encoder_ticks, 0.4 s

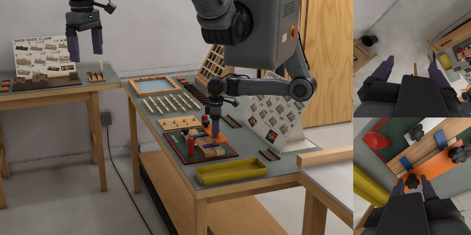R joints -30 0 -1 120 -19 -91 -2, 256 -216 110, 0 0 -100, 37 -93 0, 47. L joints 0 135 4 111 -74 43 119, 371 466 593, 0 0 -100, 0 -100 0, 94. Torso joints 742. Base. Camera -460 1457 883, 45 -82 -36, -88 -47 -2
1712,2051,2037,3417,1830,1014,2030,47,2050,3583,2094,3311,1207,2534,3402,94,742,0,0,2048

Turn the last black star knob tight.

1732,1998,2116,3405,1578,1007,1633,47,2050,3583,2094,3311,1207,2533,3401,94,742,0,0,2048
